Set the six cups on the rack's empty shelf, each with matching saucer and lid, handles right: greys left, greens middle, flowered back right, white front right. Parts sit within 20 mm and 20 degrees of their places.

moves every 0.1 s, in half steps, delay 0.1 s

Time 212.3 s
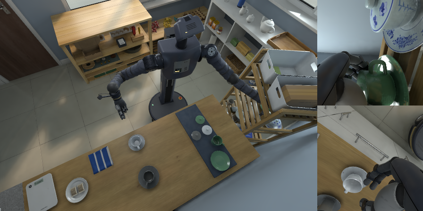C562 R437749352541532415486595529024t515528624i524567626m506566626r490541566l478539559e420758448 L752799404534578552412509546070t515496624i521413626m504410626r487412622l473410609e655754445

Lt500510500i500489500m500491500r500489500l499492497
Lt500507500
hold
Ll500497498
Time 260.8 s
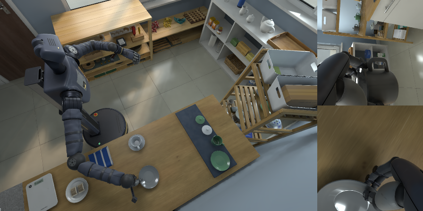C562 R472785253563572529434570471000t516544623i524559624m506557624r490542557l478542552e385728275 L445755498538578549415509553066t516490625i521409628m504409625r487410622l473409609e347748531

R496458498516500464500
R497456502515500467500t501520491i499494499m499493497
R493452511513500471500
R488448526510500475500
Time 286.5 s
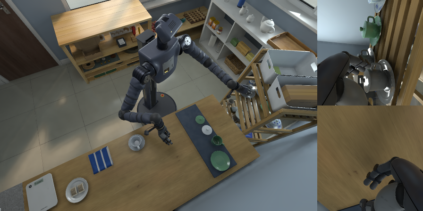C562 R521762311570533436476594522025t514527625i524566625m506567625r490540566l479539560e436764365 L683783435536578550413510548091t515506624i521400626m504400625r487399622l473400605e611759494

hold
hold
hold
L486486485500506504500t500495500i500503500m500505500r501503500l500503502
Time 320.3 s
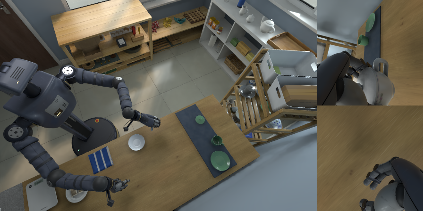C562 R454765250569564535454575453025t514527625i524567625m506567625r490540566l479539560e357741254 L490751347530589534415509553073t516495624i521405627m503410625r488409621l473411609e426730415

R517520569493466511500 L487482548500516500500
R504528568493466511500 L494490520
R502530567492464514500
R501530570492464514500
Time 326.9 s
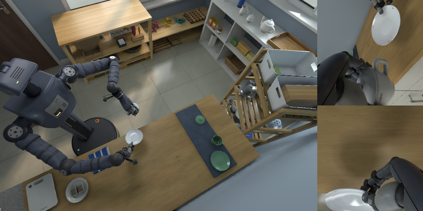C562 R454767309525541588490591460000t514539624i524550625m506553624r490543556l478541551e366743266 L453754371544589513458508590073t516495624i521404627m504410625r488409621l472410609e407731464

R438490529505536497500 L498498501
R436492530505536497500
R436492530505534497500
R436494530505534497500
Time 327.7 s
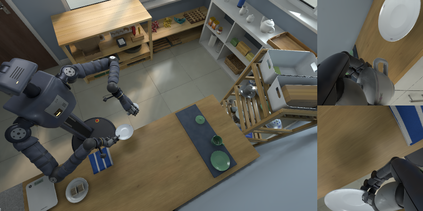C562 R428763321569535563475594476000t514539624i524550625m506553624r490543556l478541551e344760259 L452754371544589513458508590073t516495624i521404627m504410625r488409621l472410609e407731464

R454492524503526498500
R470494516502518499500
R486496508t505524490i496489495m500494498
R497498502 Lt499480499i499503500
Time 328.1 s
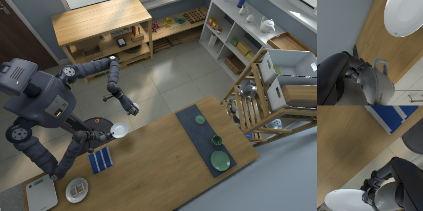C562 R418762325581532548472595483000t514539624i524550625m506553624r490543556l478541551e341765262 L452754371544589513458508590073t516495624i521404627m504410625r488409621l472410609e408731464

hold
hold
R499500498502502499500 B501500502
B503500511
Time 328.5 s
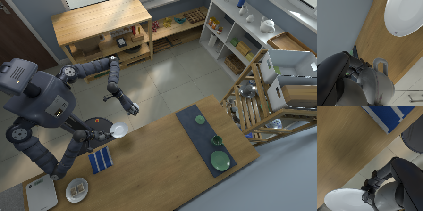C562 R418762325581533548472595483000t515539624i523550625m506553624r490543556l478541551e341765262 L453754371544589513458508590073t516495624i521404627m504410625r488409621l472410609e408731464

R500500500500500500500 B507500527
R502498503 L501500502 B511500543
L503500505 B515501556
R503500505 B518501564
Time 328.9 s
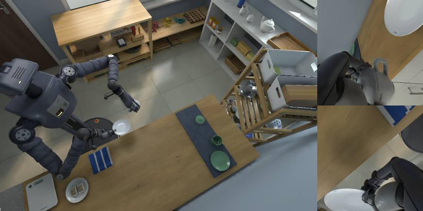C562 R423762332578532554474595482000t515539624i523550625m506553624r490543556l478541551e352765264 L454754381543589516451508587073t516495624i521404627m504410625r488409621l472410609e403731470

L499500503 B518501567
B518501565
B516501560
L497496499 B513501550
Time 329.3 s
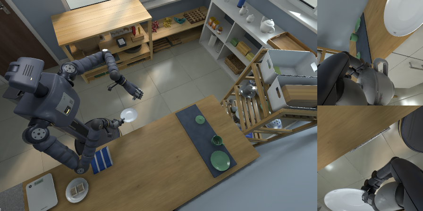C562 R436762355566532568477595477000t515539624i523550625m506553624r490543556l478541551e380765273 L457754408539589524435508575073t516495624i521404627m504410625r488409621l472410609e388731485

B510500536
R498498497 L498496497 B506500520
hold
R497498495 L499498494 B500500501
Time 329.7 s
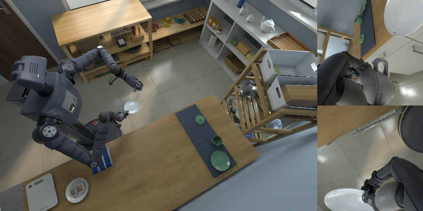C562 R442762369557533575480595474000t515539624i523550625m506553624r490543556l478541551e395765280 L455754424536589529426508567073t516495624i521404627m504410625r488409621l472410609e378731492

B500500501
R499500498 B501500503
B502500506
B502500508
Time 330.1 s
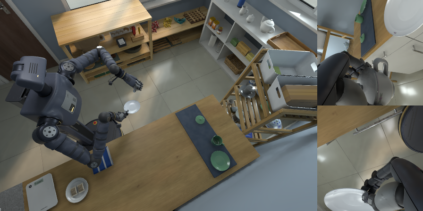C562 R441762368557532576481595474000t515539624i523550625m506553624r490543556l478541551e395765280 L455754424536589529426508567073t516495624i521404627m504410625r488409621l472410609e378731492

B502500509
B503500510
Lt498480499i499502501m501510500 B503500511
L500498500 B503500512
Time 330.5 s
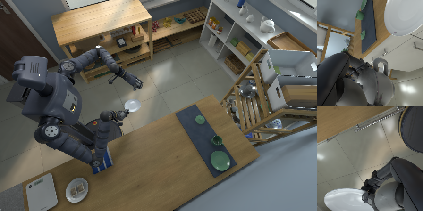C562 R442762371555532577481595474000t515539624i523550625m506553624r490543556l478541551e398765282 L454754427535589530424508565073t516495624i521404627m504410625r488409621l472410609e375731493

B504500513
Li500503501m501514499r500504500 B504500514
B504500515
B504500516
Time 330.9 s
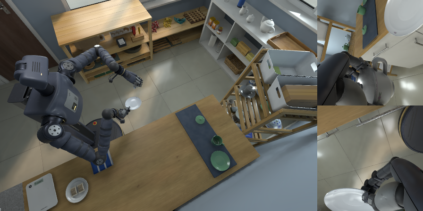C562 R444762377551532580482595473000t515539624i523550625m506553624r490543556l478541551e405765286 L453754433533589531421508561072t515493625i520403627m505408626r488410621l472410609e371731496

Lr500502500 B505500517
B505500517
B504500517
B504500517
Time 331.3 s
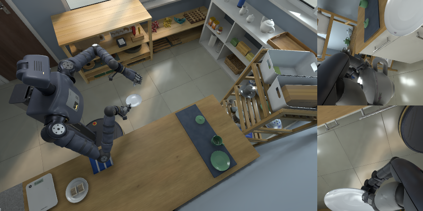C562 R445762383547532582484595472000t515539624i523550625m506553624r490543556l478541551e411765290 L452754440532589533418508557072t515493625i521403627m505409626r488410621l472410609e366731498

R497498499 B505500517
B505500517
B505500517
B505500517
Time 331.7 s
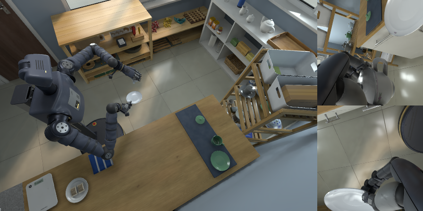C562 R446762389543532584485595471000t515539624i523550625m506553624r490543556l478541551e415765294 L450754446530589535416508553072t515493625i521403627m505409626r488410621l472410609e362731500

B504500516
B504500516
B504500515
B504500514
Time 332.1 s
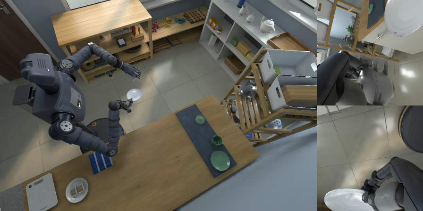C562 R446762395539532586487595470000t515539624i523550625m506553624r490543556l478541551e421765299 L447754452528589536413508549072t515493625i521403627m505409626r488410621l472410609e357731501

B503500513
B503500512
B503500511
B503500510
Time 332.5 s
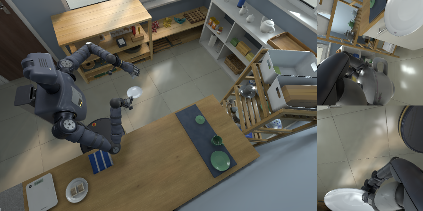C562 R446762400535532588488595470000t515539624i523550625m506553624r490543556l478541551e425765303 L445754457527589537411508545072t515493625i521403627m505409626r488410621l472410609e353731503

B503500508
B502500507
Rt506524489m499495498 B501500506
B501500504
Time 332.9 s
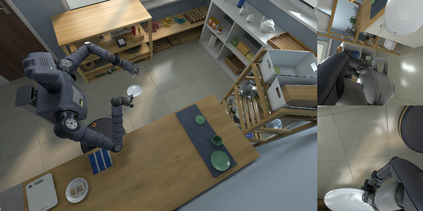C562 R447762404533532589489595470000t515539624i523550625m506553624r490543556l478541551e428765306 L444754461526589538410508543072t515493625i521403627m505409626r488410621l472410609e350731503

Lt500482499m499513499 B501500502
hold
hold
hold
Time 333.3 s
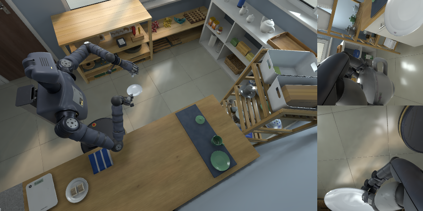C562 R447762405532532589489595469000t515539624i523550625m506553624r490543556l478541551e428765307 L443754462526589538410508542072t516493625i521403627m503409626r488410621l472410609e349731504

hold
hold
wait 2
Rt505523490
Lt498481499
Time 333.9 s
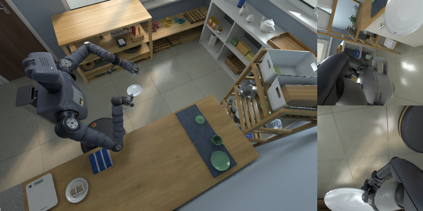C562 R447762404532532589489595469000t515539624i523550625m506553624r490543556l478541551e428765306 L443754462526589538410508542072t516493625i521403627m503409626r488410621l472410609e349731504

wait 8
Rt505524490m500496499 Lt497482499m501513498r501501501
hold
Lr501503500 B500500506
B500500517
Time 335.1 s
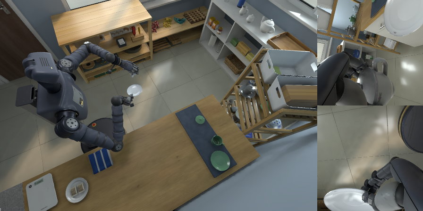C562 R446762405531532589489595469000t515539624i523550625m506554625r490543556l478541551e429765307 L443754462525589538409508541072t515494625i521403627m504409626r488410622l472410609e349731504

B500500532
L497498502 B500500545
R497498502 L494498501 B501500560
R496498500 B504500576
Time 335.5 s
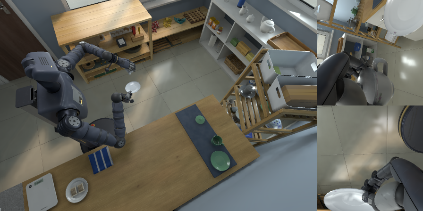C562 R442762413525533591491595469000t515539624i523550625m506554625r490543556l478541551e431765312 L434754470522589540406508534072t515494625i521404627m504409626r488410622l472410609e339731504

L497498499 B508499590
B509498596
L506506510 B501498582
B497498572
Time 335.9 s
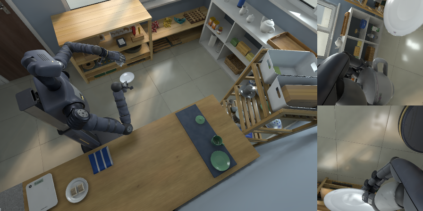C562 R430762440502533594499594467000t515539624i523550625m506554625r490543556l478541551e442765337 L409755493512589544401508511072t515494625i521404627m504409626r488410622l472410609e310731503

Lt499481499r500502500 B495498562
B496498552
L505498497 B497499539
B499499527
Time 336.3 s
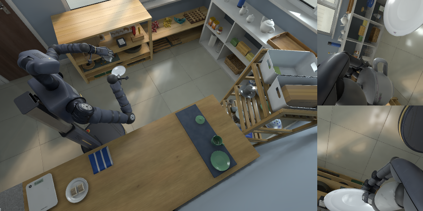C562 R413761454485532593506595468000t515539624i523550625m506554625r490543556l478541551e446765358 L382754502504589546401509493072t515494625i521404627m504409626r488410622l472410609e282731494

R504502500 B500499514
R501498494 L502498496 B502499503
B506499497
B512499494
